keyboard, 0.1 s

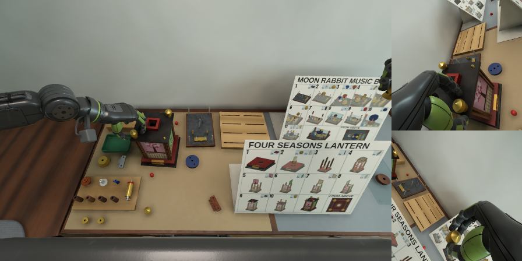R 395 224 258, 0 100 0, -40 0 92, 18, tips 15 28 124, 25 60 125, 5 61 125, -10 43 56, -22 42 51. L -208 465 315, 0 100 1, -81 1 -59, 37, tips 15 -21 124, 24 -73 125, 6 -73 125, -10 -40 66, -21 -39 59. Base. Head 0 55. Camera 679, 0 82 57, 100 0 0

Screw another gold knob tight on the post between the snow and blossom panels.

R> x15 L> q7
